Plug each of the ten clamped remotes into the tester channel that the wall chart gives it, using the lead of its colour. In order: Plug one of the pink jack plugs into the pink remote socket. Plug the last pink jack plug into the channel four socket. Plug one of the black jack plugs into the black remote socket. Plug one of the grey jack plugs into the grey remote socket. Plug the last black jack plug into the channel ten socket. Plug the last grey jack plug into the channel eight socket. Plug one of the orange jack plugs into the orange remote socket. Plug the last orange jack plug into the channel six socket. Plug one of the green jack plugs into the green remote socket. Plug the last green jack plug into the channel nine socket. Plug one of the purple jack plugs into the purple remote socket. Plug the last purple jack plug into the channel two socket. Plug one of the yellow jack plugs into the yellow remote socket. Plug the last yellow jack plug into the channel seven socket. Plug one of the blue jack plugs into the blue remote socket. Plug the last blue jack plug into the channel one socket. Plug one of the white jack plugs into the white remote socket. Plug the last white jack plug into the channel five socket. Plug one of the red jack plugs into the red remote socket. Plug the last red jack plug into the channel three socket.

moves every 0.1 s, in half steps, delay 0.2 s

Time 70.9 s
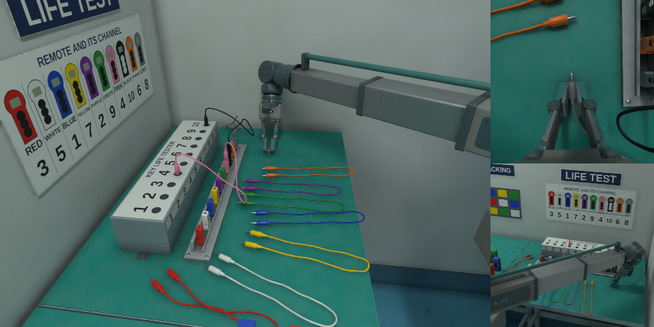C532 R517630480490592461403500525012e537577482

R495500506480572513500
R496500508479572516500
R496502508479572519500
R499502508480570523500
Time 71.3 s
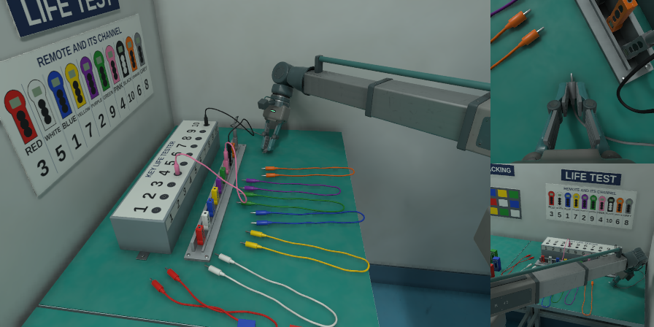C532 R516630480469586460421500562012e547579483

R501502507481568528500
R502502509483564531500
R503502508484558535500
R504502505485540537500
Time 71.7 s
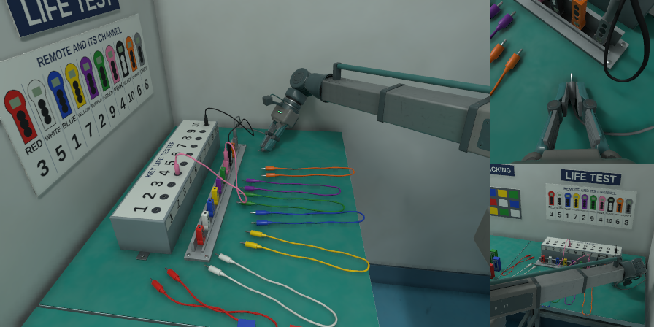C532 R515630482443576468451500587012e560584480

R505502504489522534500
R504502502493508523500
R503502500497502512500
R500500500
